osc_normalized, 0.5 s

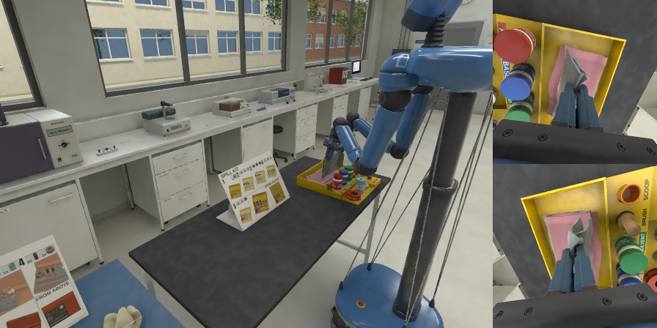R 453 -205 203, 23 0 -97, -97 0 -23, 8. L 452 -26 202, 23 0 -97, 97 0 23, 7. Base. Camera -241 1429 832, 63 -67 -39, -74 -67 -3

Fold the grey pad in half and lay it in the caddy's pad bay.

[-0.122, -0.033, -0.178, 0.003, 0.140, -0.001, 0.87, -0.112, -0.033, -0.181, 0.006, 0.151, 0.005, 0.89, 0.000, 0.000, 0.000]
